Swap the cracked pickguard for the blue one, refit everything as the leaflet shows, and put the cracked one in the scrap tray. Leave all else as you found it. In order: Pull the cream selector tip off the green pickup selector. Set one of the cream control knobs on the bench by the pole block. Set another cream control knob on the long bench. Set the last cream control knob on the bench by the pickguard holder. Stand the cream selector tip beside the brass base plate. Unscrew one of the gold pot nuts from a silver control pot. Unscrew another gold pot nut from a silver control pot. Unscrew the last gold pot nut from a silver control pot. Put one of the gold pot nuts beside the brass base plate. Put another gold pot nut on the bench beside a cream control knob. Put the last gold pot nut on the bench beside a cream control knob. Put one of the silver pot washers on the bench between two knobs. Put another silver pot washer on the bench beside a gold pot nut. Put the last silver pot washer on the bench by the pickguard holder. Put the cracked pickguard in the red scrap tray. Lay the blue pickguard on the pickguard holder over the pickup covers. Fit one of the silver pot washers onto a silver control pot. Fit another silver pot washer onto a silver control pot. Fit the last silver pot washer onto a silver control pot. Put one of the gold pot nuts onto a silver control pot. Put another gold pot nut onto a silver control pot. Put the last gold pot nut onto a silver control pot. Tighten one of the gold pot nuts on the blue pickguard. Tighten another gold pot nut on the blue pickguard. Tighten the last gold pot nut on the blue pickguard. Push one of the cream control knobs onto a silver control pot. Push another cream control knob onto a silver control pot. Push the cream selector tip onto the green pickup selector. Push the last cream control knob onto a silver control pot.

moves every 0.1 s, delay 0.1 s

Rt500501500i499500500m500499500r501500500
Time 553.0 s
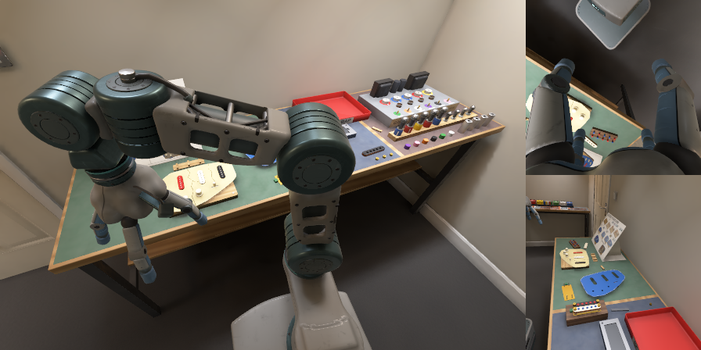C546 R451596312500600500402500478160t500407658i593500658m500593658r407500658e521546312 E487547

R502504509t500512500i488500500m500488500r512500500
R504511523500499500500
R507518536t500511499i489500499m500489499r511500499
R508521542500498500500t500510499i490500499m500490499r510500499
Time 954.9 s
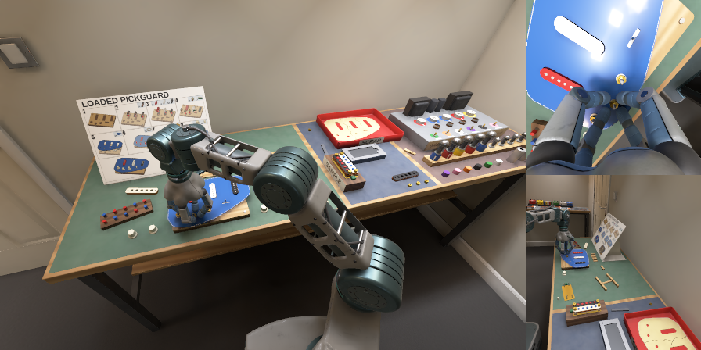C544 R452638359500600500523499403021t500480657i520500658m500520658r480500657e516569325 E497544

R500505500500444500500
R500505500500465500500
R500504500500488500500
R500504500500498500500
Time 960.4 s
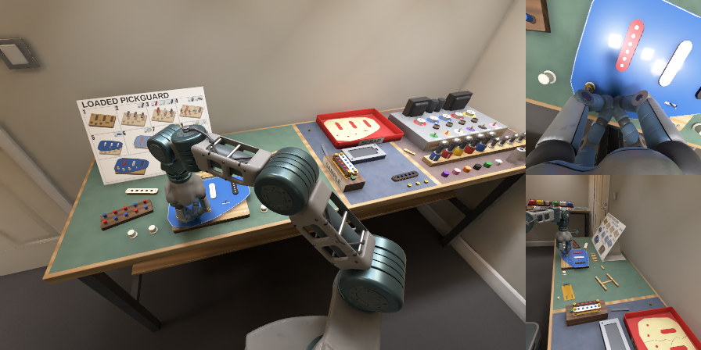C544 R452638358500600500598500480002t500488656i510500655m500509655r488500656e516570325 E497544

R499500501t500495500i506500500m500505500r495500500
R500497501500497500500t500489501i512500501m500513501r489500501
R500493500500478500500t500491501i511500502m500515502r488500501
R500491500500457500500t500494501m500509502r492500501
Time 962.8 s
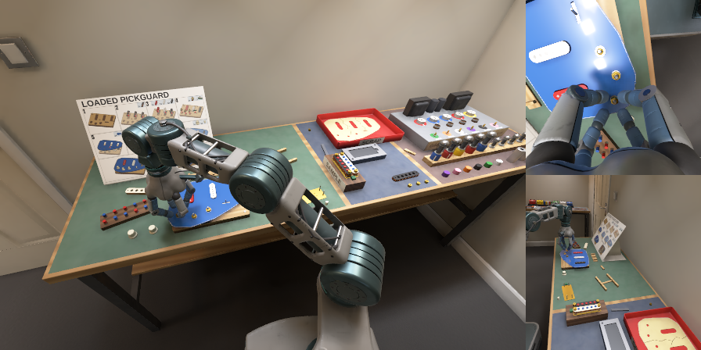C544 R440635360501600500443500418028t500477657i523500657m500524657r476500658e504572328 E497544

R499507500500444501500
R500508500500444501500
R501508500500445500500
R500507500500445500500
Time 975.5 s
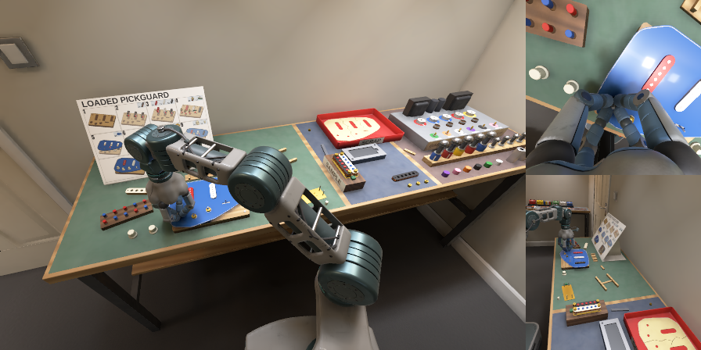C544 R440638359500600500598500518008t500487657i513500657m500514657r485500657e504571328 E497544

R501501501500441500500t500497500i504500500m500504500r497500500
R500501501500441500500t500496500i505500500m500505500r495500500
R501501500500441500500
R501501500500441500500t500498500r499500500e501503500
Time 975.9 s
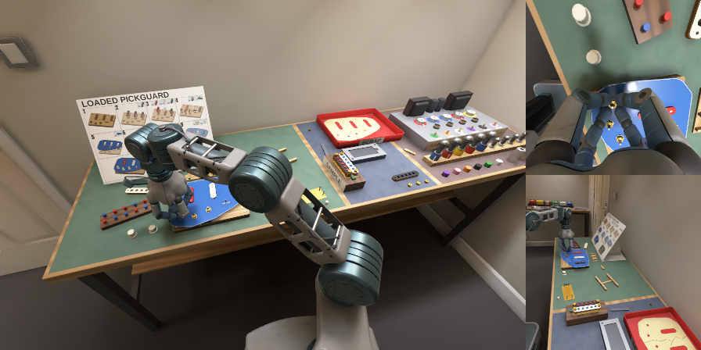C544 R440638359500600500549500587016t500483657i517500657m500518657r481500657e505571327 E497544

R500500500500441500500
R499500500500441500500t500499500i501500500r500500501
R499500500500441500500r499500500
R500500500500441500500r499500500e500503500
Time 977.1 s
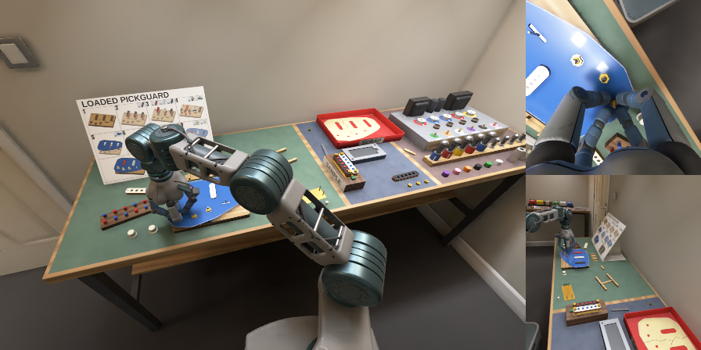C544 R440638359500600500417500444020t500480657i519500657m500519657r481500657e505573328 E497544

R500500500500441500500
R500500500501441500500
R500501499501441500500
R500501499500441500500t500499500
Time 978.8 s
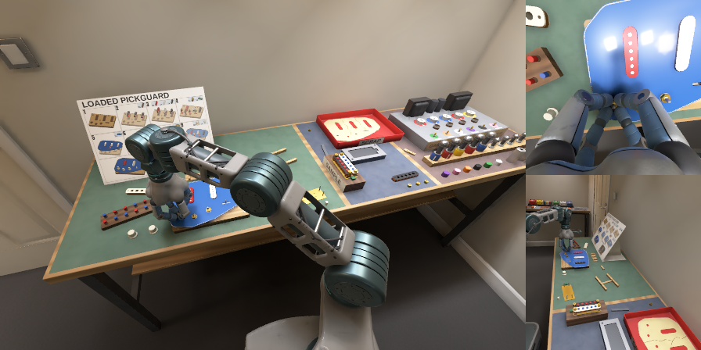C544 R440638359500600500577500437010t500486658i514500658m500516658r483500658e505575328 E497544

Rt500503498i497500498m500496498r505500498
Rt500506497i493500496m500491496r510500496
R500505500500504500500t500507497i493500495
R500504500500525500500t500505498
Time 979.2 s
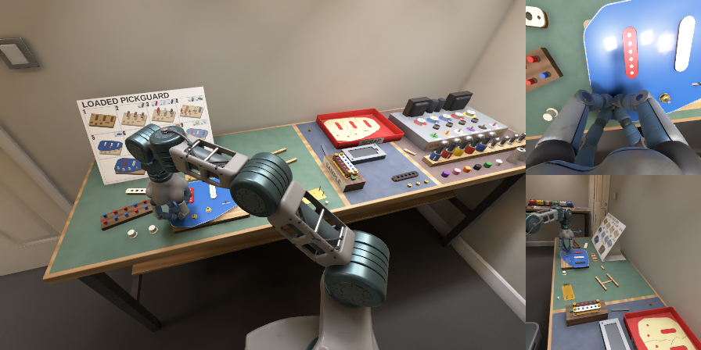C544 R440639359500600500576500435008t500487657i512500657m500515657r484500658e505575328 E497544

R500504500500547500500
R500504500500558499500m500492496
R500504501500561499500
R500504501500561500500
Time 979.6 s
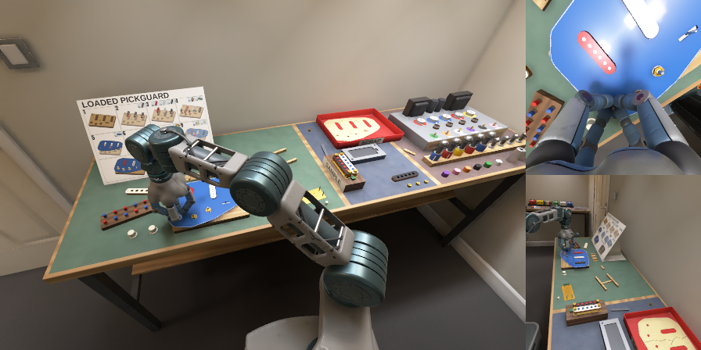C544 R440639359500600500509500400008t500488657i513500657m500515657r485500657e504574328 E497544

R500504501500560500500
R500504501500560500500i494500497
R499504501500561500500
R500504501500561500500e500502500
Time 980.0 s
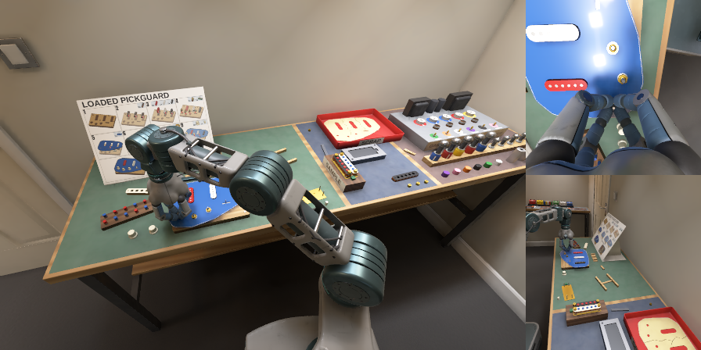C544 R440639359500600500429500430007t500488657i513500657m500514657r486500657e505573328 E497544

R500504501500560500500e500503500
R500504501500560500500m501493497r506500497
R500504501499561500500m501493497
R500504502499561500500m502493497
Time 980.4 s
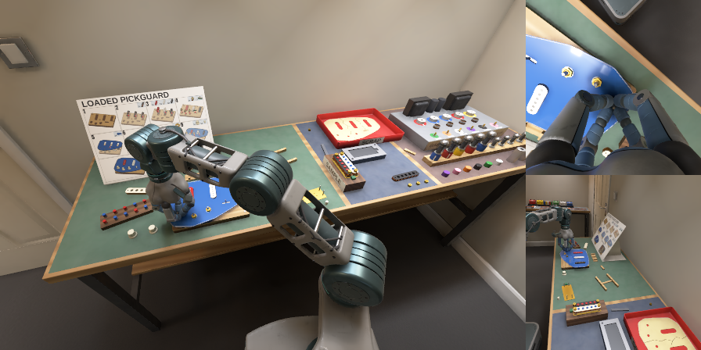C544 R440638359500600500401500511007t500488657i513500657m500514657r486500657e505573328 E497544

R500504502500561500500m502493497e498501501
R500504502500561500500m502493497e499501501
R500504502500561500500m502494497e501501500
R500504502500560500500m502494497e500500500
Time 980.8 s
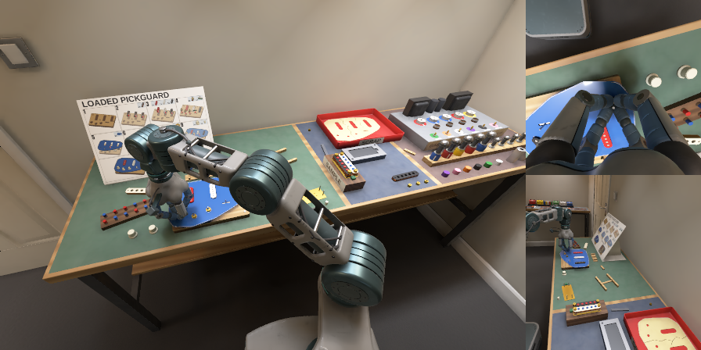C544 R440638359500600500446500584006t500488657i513500657m500513657r486500657e504573328 E497544

R501504502500560500500t501505497m502495497e499501501
R501504502500561500500i493500497m502495498r505500497
R501504502500561500500m502495498
R501505502500561500500t501505498m503496498
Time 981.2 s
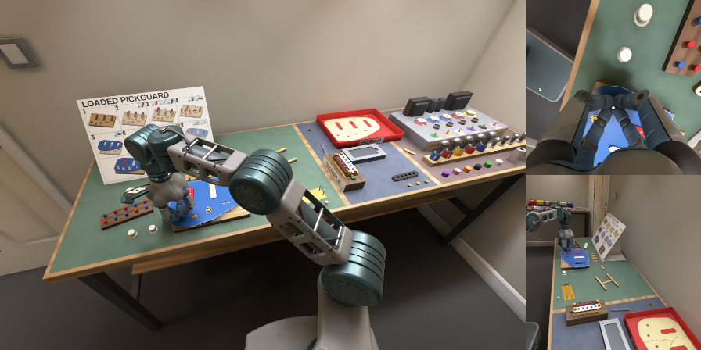C544 R440638359500600500531500595004t500489656i512500656m500512656r487500656e504572328 E497544

R501505502500561500500t501504499m503497499
R501505501499560500500t501504499m503497499r504500499
R501505501499560500500t501504498i494500497m503497498
R501505501500561499500i494500497m503496498e499501499
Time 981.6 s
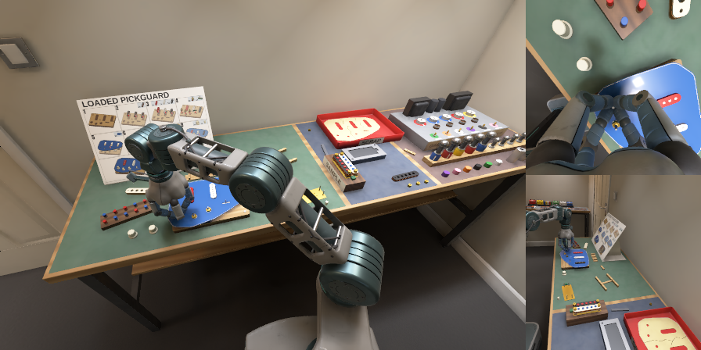C544 R440638359499600500589501546003t500490656i510500656m500512656r488500656e505571328 E497544

R501505501500557499500t501503498i495500498m503496498e498503500
R501505501500536499500t501504499m503495498
R501505501500514500500t501504498i494500497m503494497r504500498
Rt501504498m503494497
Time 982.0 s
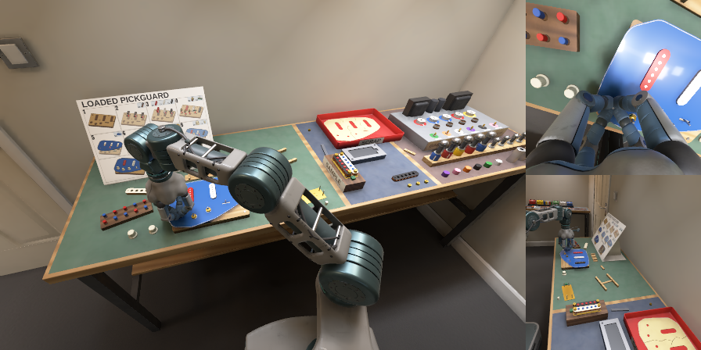C544 R440638360500600500599500483002t500491656i509500655m500512656r488500656e504571328 E497544

Rt501503498m503494497
R501505500500497499500t501502499i496500498m502496498r503500498
R501504500500476499500t500501500i499500500m501499500r501500500
R501502500500454499500t500499500i501500500m500501500r499500500
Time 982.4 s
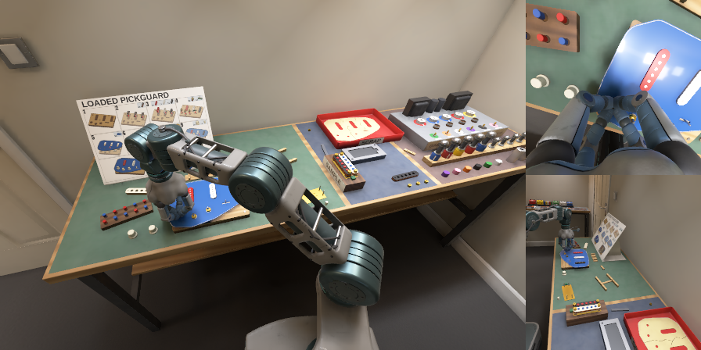C544 R440638359500600500600500498002t500490656i509500655m500512656r488500656e504571327 E497544

R501502500500443499500t500497500i504500500m500504500r497500500e499504500
R501502501499441500500t500495500i505500500m500505500r495500500
R501502501499441500500t500492501i508500501m500508501r493500501
R501502501500441500500t500491501i508500501r492500501
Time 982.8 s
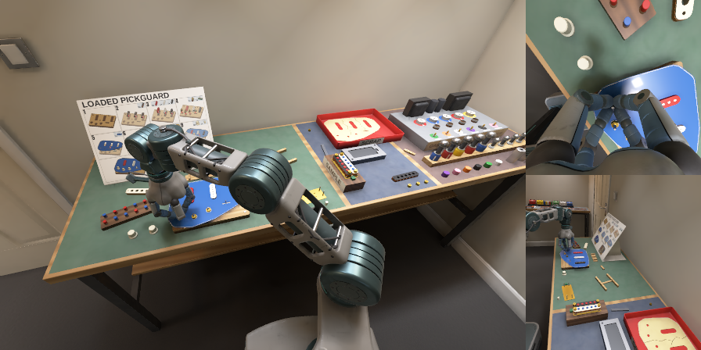C544 R440639359500600500566500575012t500485656i514500656m500517656r483500656e504572328 E497544

R501501499500440500500t500492502i506500502m500503501r496500501
R501500500500440500500t500496501i503500501r499500501
R500500501500441500500t500500501i501500501
R500501500500441500500t500502499i498500499m500498499r502500499e498504501
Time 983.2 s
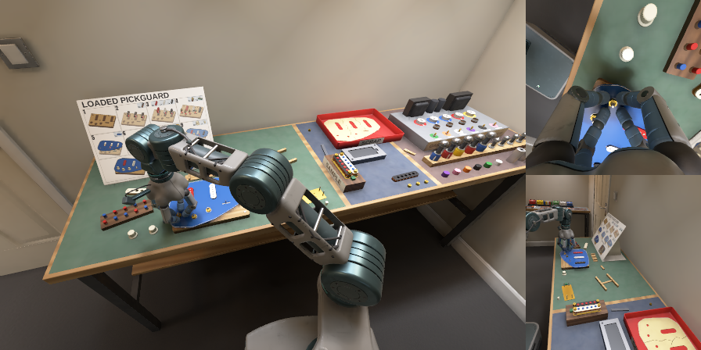C544 R440639359500600500483500599022t500479657i520500657m500520657r480500657e505572328 E497544

R500501500500441500500t500505498i492500497m500493497r507500497
R500501500500441500500t500506497i491500496m500491496r508500496
R500500500500441500500
R500500500500441500500t500497502i505500502m500505502r495500502
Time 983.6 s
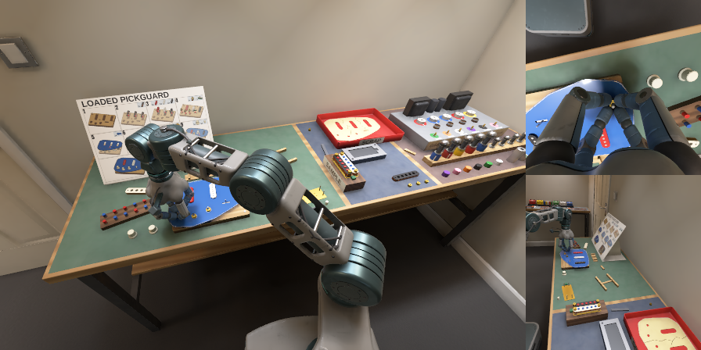C544 R440638359500600500413500549009t500485655i514500655m500512654r487500654e505573328 E497544

R501500501500441500500i508500504
R500500500500441500500i509500504
R500500500500441500500i505500502m500504502r497500502
R500501500500441500500i502500501
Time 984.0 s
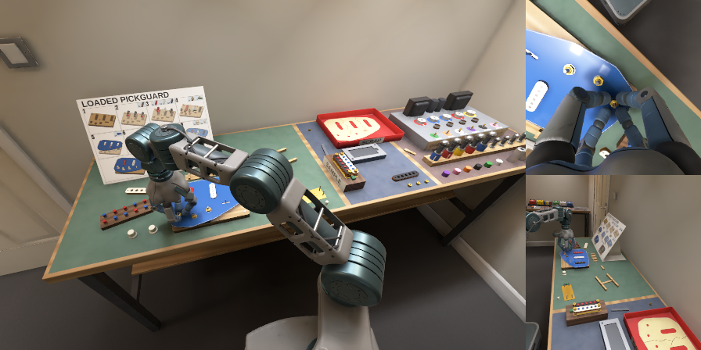C544 R440638359500600500407500463020t500480657i520500658m500519657r480500657e505573328 E497544

R500501500500441500500
R500501500501441500500
R500501500501441500500i501500500e500505497
R500501500500441500500
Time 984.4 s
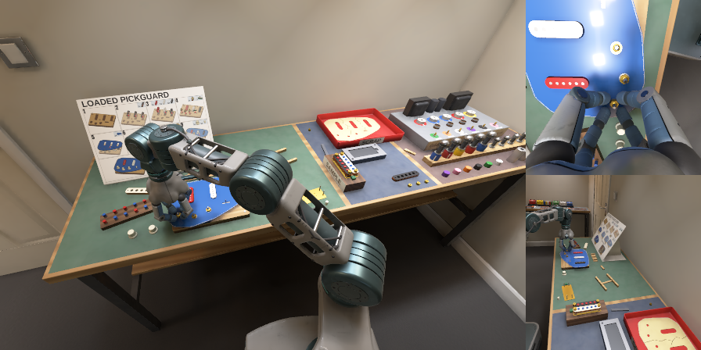C544 R440638359500600500470500405021t500480657i520500658m500520657r480500658e505574328 E497544

R500501500500441500500
R500501500500440500500
R500503499500440500500
R499505500500445500500e500503499
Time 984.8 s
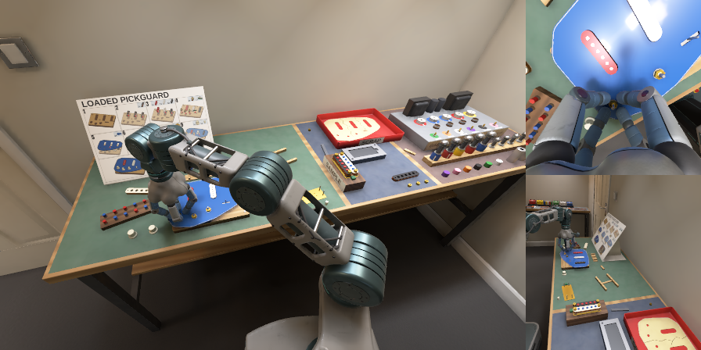C544 R440638360500600500556500417021t500480657i521500657m500520657r480500657e505574328 E497544

R499505500500466500500e500506500
R499505500500488500500i500500501e500503500
R500505500500498500500
hold
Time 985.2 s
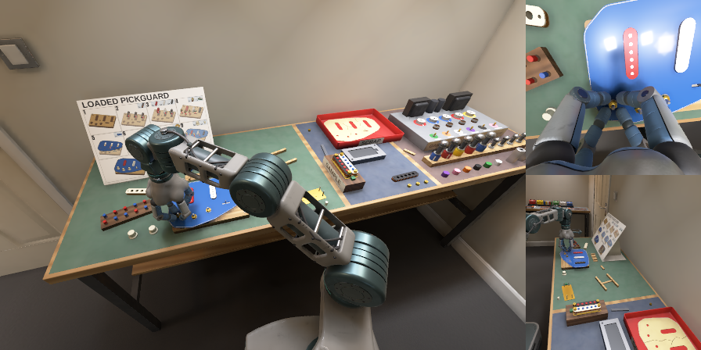C544 R440639360500600500578500438020t500481657i520500657m500520657r481500657e504575328 E497544

Rt500499501r498500501
Rt500504500i496500500m500496500r504500500
Ri495500500
Rt500505500m500495500r505500500
Rt500505500i495500500m500496500r500500501
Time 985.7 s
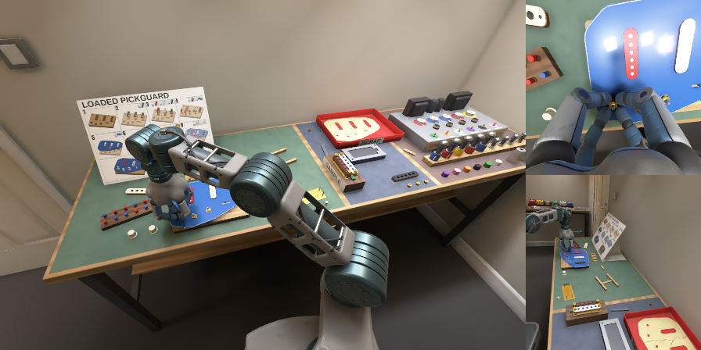C544 R440639360500600500579500438014t500484657i516500657m500517657r483500657e504575328 E497544

Rt500505500i496500500m500501500r499500500
Rt500499500i495500500m500501500
Rt500501499i497500498m500496498r505500498
Rt500504498i494500497m500490496r510500496
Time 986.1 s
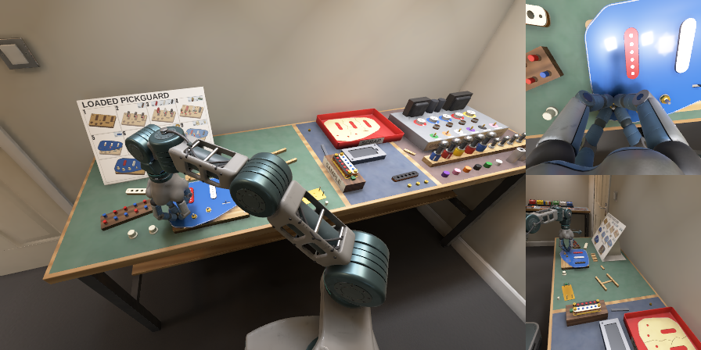C544 R440639360500600500578500438011t500487657i513500657m500516657r483500657e505575328 E497544

R500505499500504500500i494500496m500491496r510500496
R500504500500524500500t500504498m500493497r508500497
R500504500499546500500r507500497
R500504500499556500500
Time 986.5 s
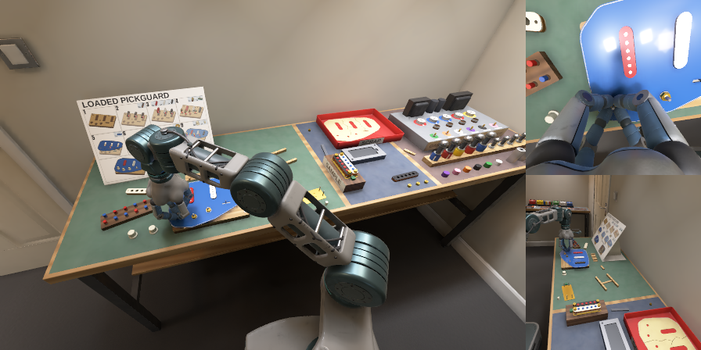C544 R440639360500600500562500421007t500488657i512500657m500514657r485500657e505574328 E497544

R500504500500558499500e498502499
R500504500500558499500
R499504501500558500500
R499504501500558500500
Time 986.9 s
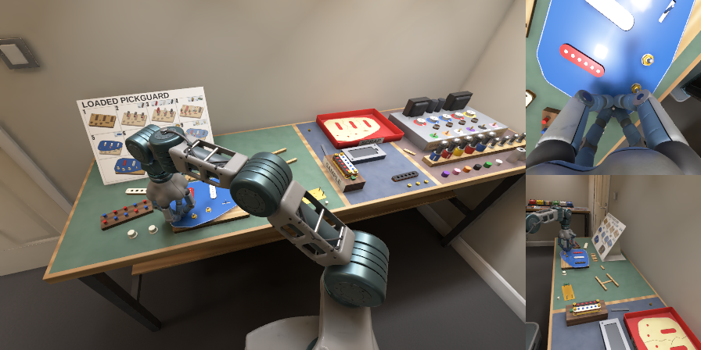C544 R440639359500600500482500402007t500488656i513500657m500514657r485500657e505574328 E497544

R499504501500558500500
R499504501500558500500
R499504501500558500500e500503500
R499504501500558500500
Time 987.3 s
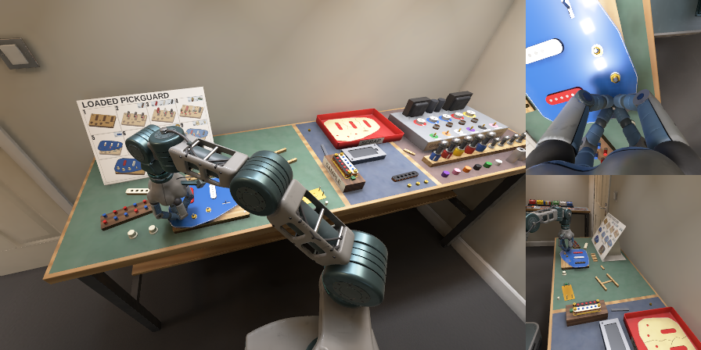C544 R440639359500600500414500448007t500488656i513500657m500514656r486500656e505574328 E497544

R499504501500558500500i494500497m501494498r505500498
R499504502500559500500i493500497m501494498
R500504502500559500500m502495498
R500504502500558500500m502495498
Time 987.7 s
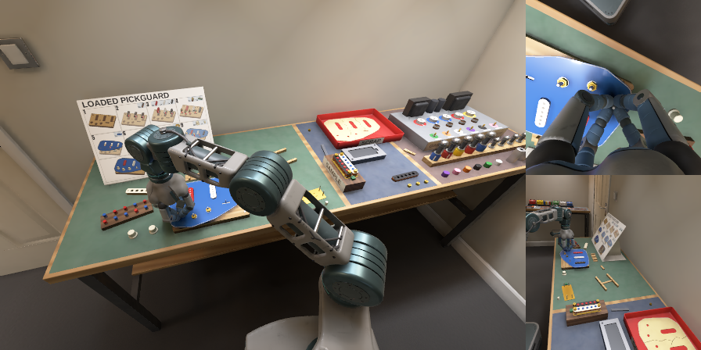C544 R440639359500600500405500531006t500488656i513500656m500513656r486500656e504573328 E497544

R500504502500558500500m502496498e499502501
R500505501500558500500m502496498r504500498e500503500
R500505501500558500500i496500498m500496498r504500498e500501500
R500505502500558500500e499502501
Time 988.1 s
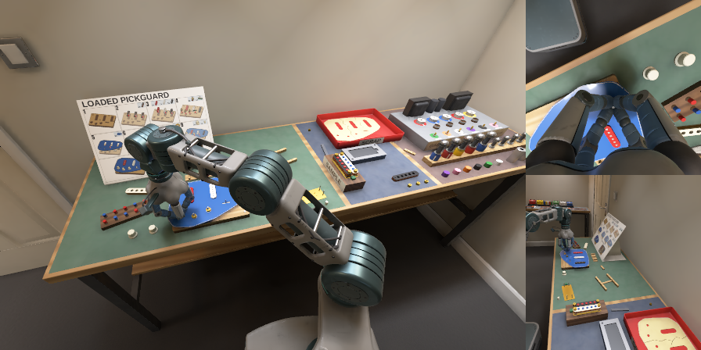C544 R440638359500600500460500592003t500490655i511500656m500511656r488500656e504572328 E497544

R501505502500559500500t500503499i495500498m500495498r505500498
R501506501500559500500t500504498i494500497m500495497r506500497
R501506501500558500500t500505498i493500497m500494497r507500497
R500506501500554500500i492500496
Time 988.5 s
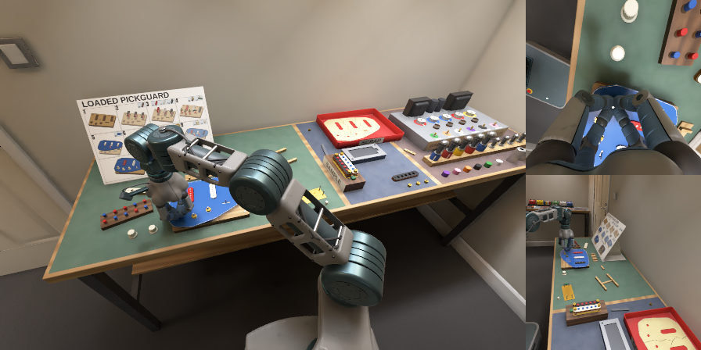C544 R440638359500600500543500590001t500490655i510500655m500510655r489500655e504572328 E497544

R500507501500549500500m500493497r507500496
R500508501500544500500
R501509501500540499500
R501509501499537499500
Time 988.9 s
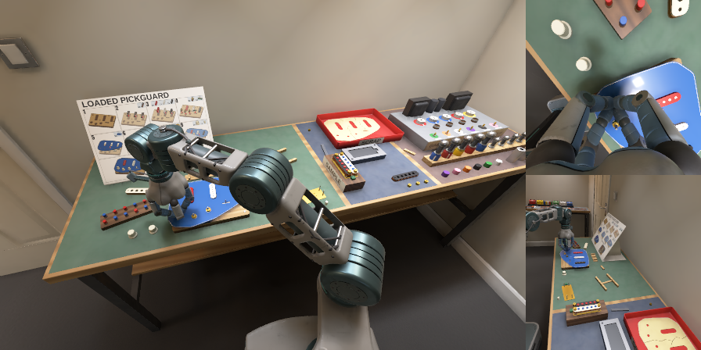C544 R439638359499600500591500542000t500491655i510500655m500510655r489500655e504572328 E497544

R501509501499535499500
R501509501500534499500
R501509501500532499500e499504500
R501509501500521499500
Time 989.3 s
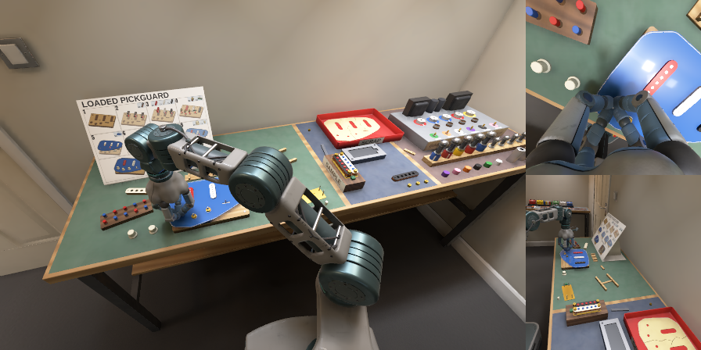C544 R440638360500600500600500493001t500490656i509500655m500510655r489500655e504571328 E497544

hold
hold
R500501501500500500500
hold
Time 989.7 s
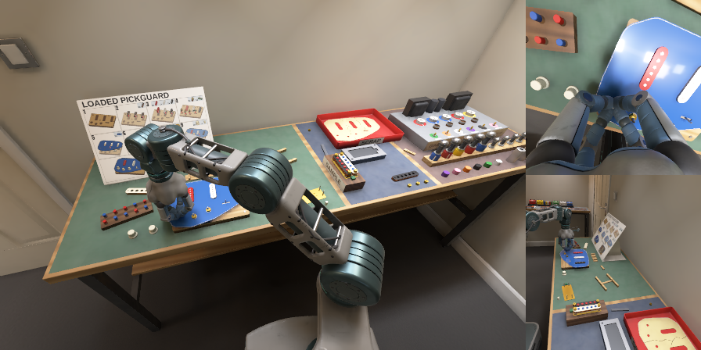C544 R440638360500600500598500482001t500490655i509500655m500510655r489500655e504572328 E497544

hold
hold
R500500500500500500500
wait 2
Rt500503498i494500496m500493496
Ri495500497m500494496
R500503500500501500500t500500499i499500498m500498498r504500498
R500507500500502500500t500498500i502500500m500502500r499500500
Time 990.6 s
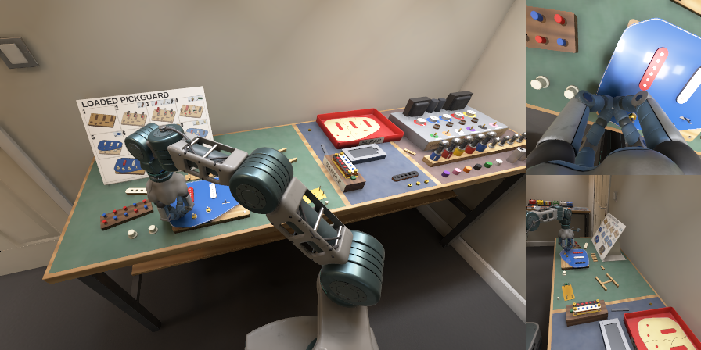C544 R440638359500600500598501482001t500490655i509500655m500510655r488500655e505571327 E497544

R500508500t500495500i504500500m500504500r497500500
R500507500499501499500t500493501i506500501m500506501r495500501
Rt500484502i515500502m500515502r486500502
Rt500484502i518500502m500517502r483500502
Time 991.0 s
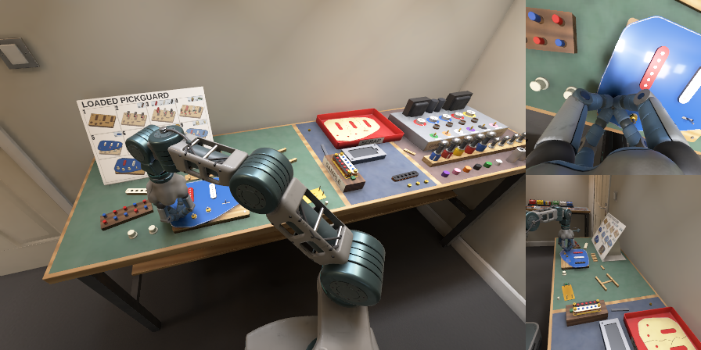C544 R440639359500600500598500480010t500485655i514500655m500514655r485500655e505572328 E497544

Rt500484502i517500502m500517502r482500502
R500505500t500488502i514500502m500514502r484500502
R500503500t500493501i506500501m500507501r494500501
R500500500t500511496i482500493m500482493r519500493
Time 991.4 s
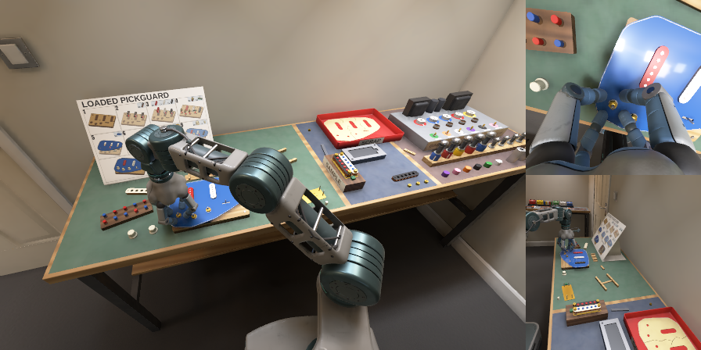C544 R440639360500600500598500480040t500470656i529500656m500529656r469500656e505572328 E497544

R500498500t500528486i459500476m500459476r543500476
R500497500t500540474i447500455m500446455r555500454
R500492500t500529479i461500464m500461464r540500463
R501488501t500485509i520500511m500519510r480500511
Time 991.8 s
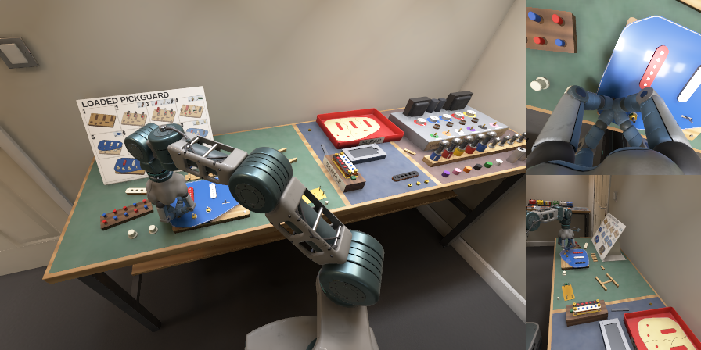C544 R440638359500600500598500480000t500489648i506500646m500508647r494500646e504571328 E497544

R500481500500493500500
R497474499500482500500m500517509e495491498
R491476497500473500500e490488496
R486483494500468500500e485488494
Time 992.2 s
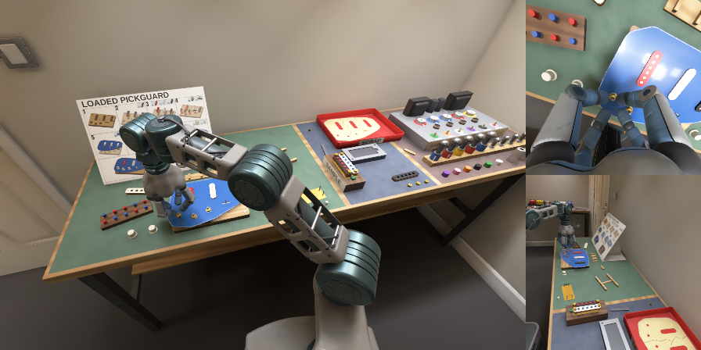C544 R439628359500600500600500498031t500474657i524500656m500524657r476500656e503567327 E497544

R482490493500466500500r498500501e482492494
R481496493500466500500e481498495
R481499493500466500500e483507499
R482500492500466500500e485513502
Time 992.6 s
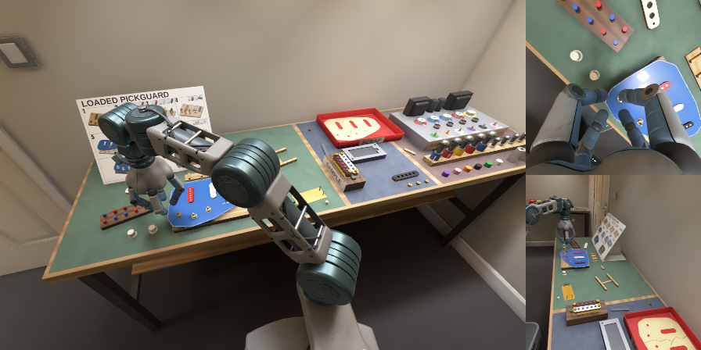C544 R431624356500600500588500547033t500474657i526500657m500526657r474500657e495566325 E497544

R483500493500465500500e485507502
R483500494500465500500
R482501494500466500500
R483500493500466500500
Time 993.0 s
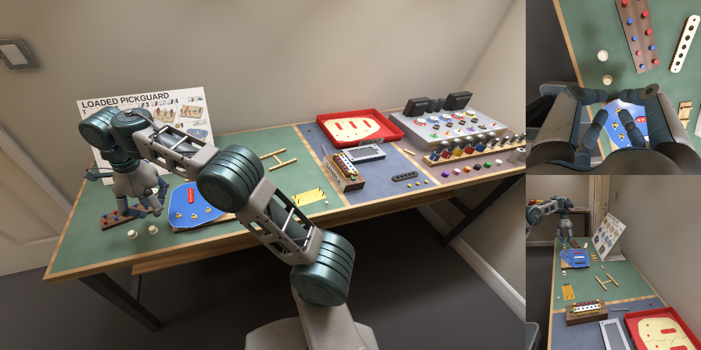C544 R424625353500600500552500585033t500474657i526500657m500526657r474500658e488569326 E497544

R484500493500466500500
R483500493500466500500
R483501494500466500500
R483502494500466500500
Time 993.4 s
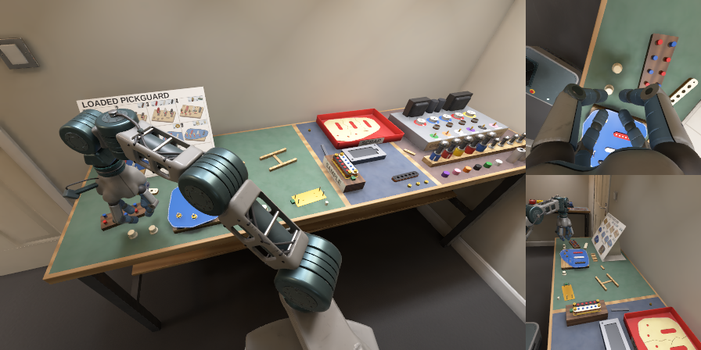C544 R416625350501600500503500600033t500474657i526500657m500526657r474500658e480569324 E497544

R483504494500465500500
R483506493500465500500
R485511494500466501500
R489516496500466501500
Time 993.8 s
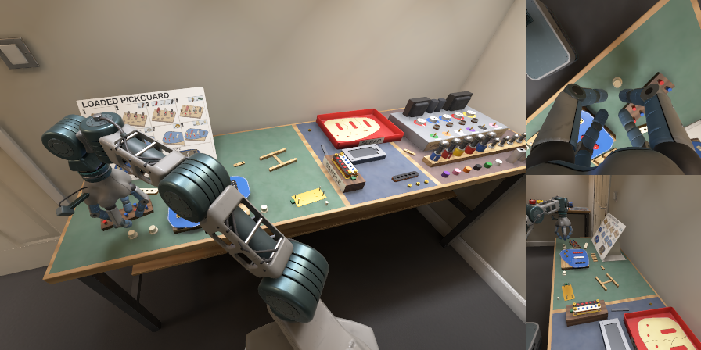C544 R409628348500600500452500588033t500474657i526500657m500526657r474500658e473572322 E497544

R494521499500466500500
R498525500500468500500
R500520500499477500500
R501509500499490500500
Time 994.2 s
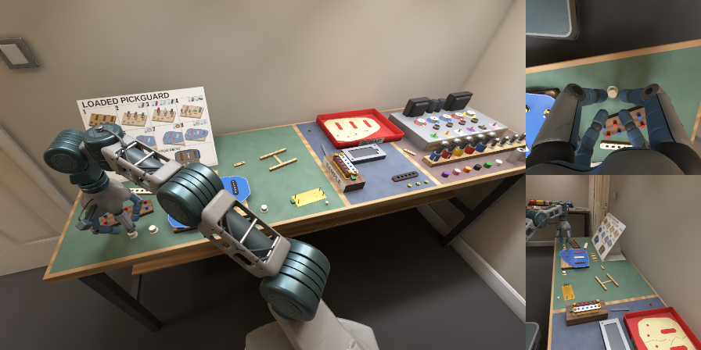C544 R406637347500600500417500555033t500474657i526500657m500526657r474500658e471582327 E497544

hold
hold
hold
hold
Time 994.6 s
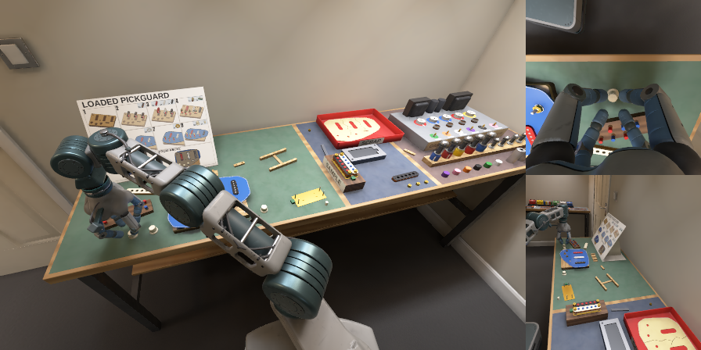C544 R406638347500600500414500551033t500474657i526500657m500526657r474500658e471582327 E497544

R500500500
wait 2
R500501500
R501505498
R502509496
R502512497
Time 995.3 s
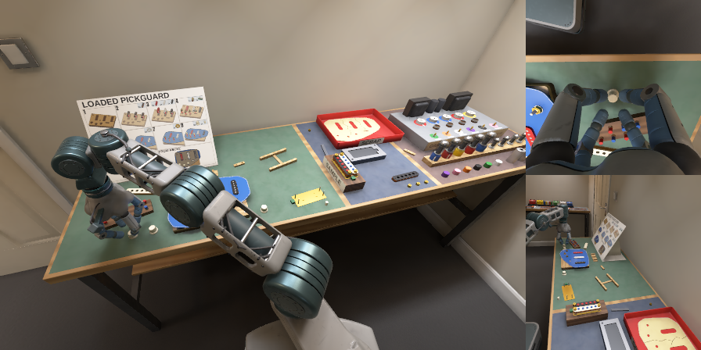C544 R407640346500600500414500551033t500474657i526500657m500526657r474500658e471584328 E497544

R501513499
R500510500
R500506500
R500503500
